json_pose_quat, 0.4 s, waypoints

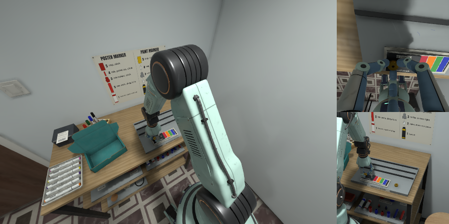R 412 -28 60, 0 0 -100, -56 -83 0, 20, tips 0 -17 145, 16 10 145, -15 10 145. Base. Camera 36 159 713, 55 -45 -70, -63 -78 0
{"arm": {"position": [0.412, -0.028, 0.060], "rotation": [0.001, 0.956, -0.293, 0.000], "gripper": 0.020, "thumb": [0.000, -0.017, 0.145], "index": [0.016, 0.010, 0.145], "middle": [-0.015, 0.010, 0.145]}, "base": [0.000, 0.000, 0.000]}

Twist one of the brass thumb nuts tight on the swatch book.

{"arm": {"rotation": [0.003, 0.760, -0.650, 0.001], "gripper": 0.005, "thumb": [0.000, -0.012, 0.143], "index": [0.009, 0.005, 0.142], "middle": [-0.008, 0.004, 0.141]}}
